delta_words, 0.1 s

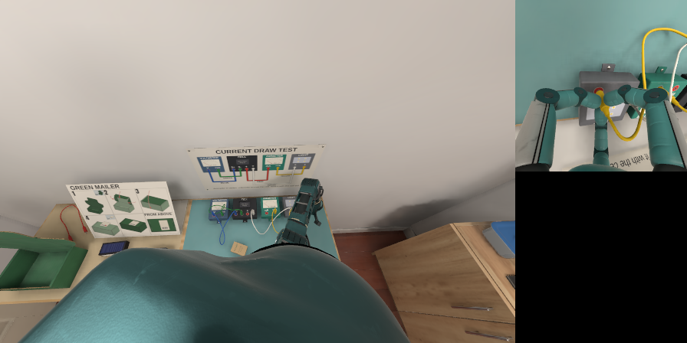R 213 834 352, -27 96 10, -90 -29 32, 7, tips 0 -9 134, 11 6 136, -12 7 135. Base. Head 31 54. Camera 887, 0 81 58, 100 0 0

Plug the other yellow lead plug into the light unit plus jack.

R left 2 down 14 away 1 tipaway 0 close 7t500517486i479487481m521487481 B500500500
